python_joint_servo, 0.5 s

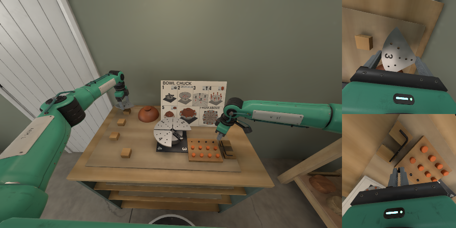R joints 99 51 -111 112 -91 74 -172, 539 -254 87, 0 0 -100, -78 63 0, 8. L joints 85 25 -88 34 87 -86 -81, 812 367 97, -1 0 -100, 100 0 -1, 95. Torso joints 656. Base. Camera 142 3 604, 75 3 -67, 4 -100 0
right.servo_j([1.722, 0.895, -1.946, 1.947, -1.584, 1.290, -2.994])
right.gripper.move(0.008)
left.servo_j([1.484, 0.439, -1.532, 0.589, 1.525, -1.508, -1.418])
left.gripper.move(0.095)
torso.move(0.656)
base.move(0.000, 0.000, 0.000)

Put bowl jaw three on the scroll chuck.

right.servo_j([1.723, 0.896, -1.945, 1.946, -1.583, 1.291, -2.996])
right.gripper.move(0.000)
left.servo_j([1.539, 0.577, -1.552, 1.133, 1.548, -1.565, -0.832])
left.gripper.move(0.086)
torso.move(0.655)
